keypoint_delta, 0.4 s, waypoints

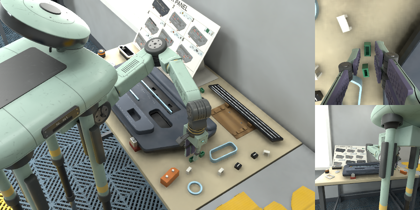R 142 1039 806, 0 100 0, -57 0 82, 24. Base. Camera 1903, 0 69 72, 100 0 0

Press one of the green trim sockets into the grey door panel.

R500511500486500520513500481 B500500500
